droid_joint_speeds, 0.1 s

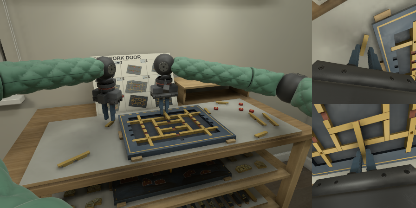R joints 88 26 -80 94 88 -99 -112, 806 -3 52, 0 0 -100, 1 100 0, 11. L joints 106 45 -105 98 100 -85 15, 819 235 52, 0 0 -100, -59 -81 0, 21. Torso joints 452. Base. Camera 65 253 416, 88 -26 -39, -29 -96 -1

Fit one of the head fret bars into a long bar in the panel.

[-0.01, 0.00, 0.00, 0.00, 0.00, 0.00, 0.00, 1.00, -0.06, 0.00, 0.00, 0.01, -0.05, 0.04, 0.01, 0.81, -0.001, 0.000, 0.000, 0.00]
